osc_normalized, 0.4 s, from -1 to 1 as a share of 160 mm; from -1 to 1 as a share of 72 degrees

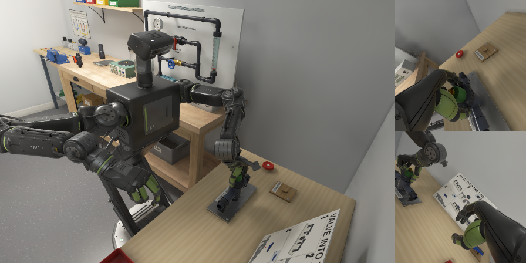R 406 -324 220, 31 14 -94, 86 38 34, 30, tips 15 24 124, 24 69 125, 7 70 125, -10 40 66, -21 39 60. L 499 38 106, 0 0 -100, 3 -100 0, 54, tips 15 -12 124, 24 -81 125, 6 -81 125, -10 -40 64, -21 -39 57. Base. Camera 773 -592 713, -52 68 -51, 77 63 5

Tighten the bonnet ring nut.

[0.000, 0.000, 0.000, 0.000, 0.000, 0.000, 0.38, 0.000, 0.000, 0.000, 0.000, 0.000, 0.000, 0.000, 0.000, 0.000, 0.000, 0.000, 0.000, 0.000, 0.000, 0.000, 0.000, 0.003, -0.009, -0.006, 0.004, -0.535, 0.19, -0.005, -0.010, -0.001, 0.003, 0.018, 0.003, 0.000, 0.018, -0.001, 0.001, 0.001, -0.024, 0.000, -0.007, -0.014, 0.000, 0.000, 0.000]
